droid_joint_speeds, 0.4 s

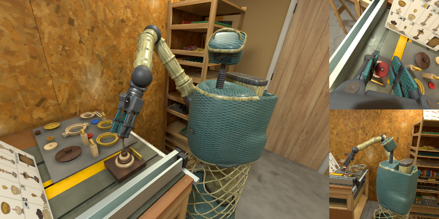R joints 147 16 59 115 -70 -43 57, 631 147 1077, 46 29 -84, 54 -84 1, 36. Torso joints 474. Base. Camera 658 668 1401, -34 -84 -41, -93 36 4

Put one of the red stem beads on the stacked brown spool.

[-0.03, -0.12, -0.17, 0.11, -0.23, 0.22, 0.25, 1.00, -0.001, 0.000, 0.000, 0.000]
